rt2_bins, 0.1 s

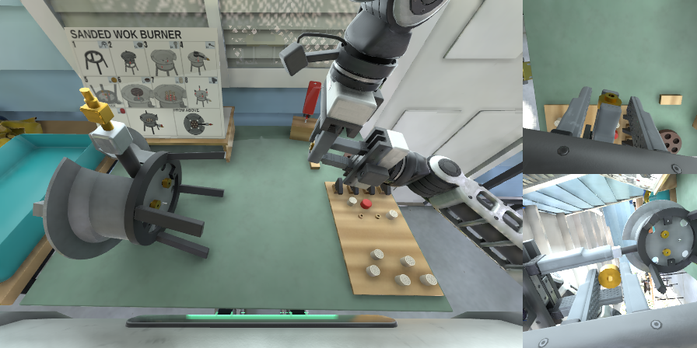R 351 -105 271, 22 97 13, 3 12 -99, 25. L 352 -100 275, 3 15 -99, 98 -22 0, 44. Base. Head 0 52. Camera 115 0 495, 62 0 -79, 0 -100 0

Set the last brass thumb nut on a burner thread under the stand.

0 128 129 124 128 128 128 255 128 127 134 128 128 128 154 128 128 128 128 128
